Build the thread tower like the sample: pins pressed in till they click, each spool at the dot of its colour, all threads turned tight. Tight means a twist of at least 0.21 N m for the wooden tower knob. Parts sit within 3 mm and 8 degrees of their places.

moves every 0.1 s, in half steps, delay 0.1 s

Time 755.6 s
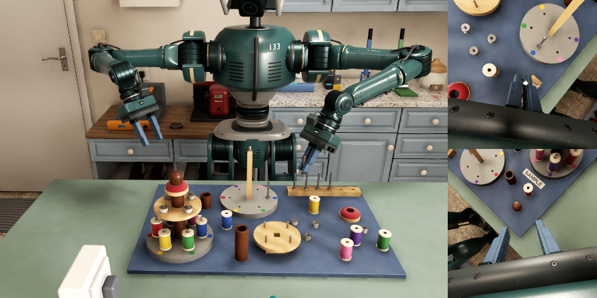C525 R449615515538588472441499419045e394570598 L556634504457587477453499588005e645564546

L403532523
L408532523e427528441
L423528520e431524454
L440528517e447522467
L462524513
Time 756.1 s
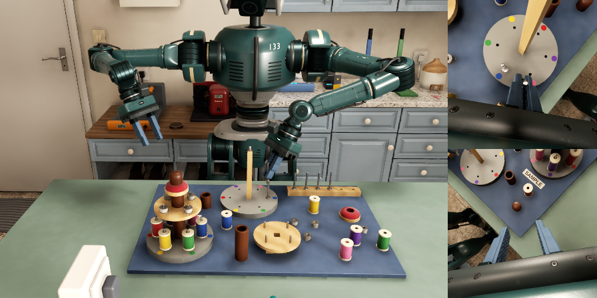C525 R449615515538588472441499419045e394570598 L531642509457587477453500588005e626570529

L483520507
L495512502
hold
L500500500
hold
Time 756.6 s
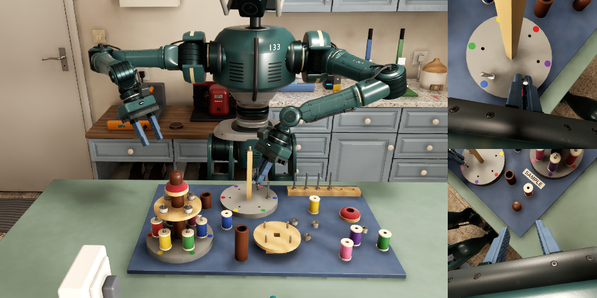C525 R449615515538588472441500419045e394570598 L526646511456587477453499588005e621573527

L502502501
L502504501
L502508501
L501510498
L501514498
L500518500
